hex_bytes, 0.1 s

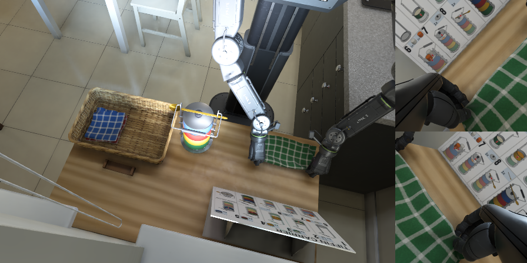R 291 1050 368, 0 100 3, 6 3 -100, 0, tips 13 36 102, 19 47 104, 5 47 104, -8 36 47, -18 35 43. L 509 1049 319, 1 100 3, 33 -4 94, 0, tips 14 -34 104, 20 -46 105, 5 -45 104, -8 -36 47, -19 -35 43. Base. Camera 1069, 4 91 42, 100 -4 0

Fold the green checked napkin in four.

800810805800800800FFF7F97F480D8008008008008008008008008008008008008017F5804800800800FFF7FE8168078047EC80C8067F27FA800800800800800800800800800
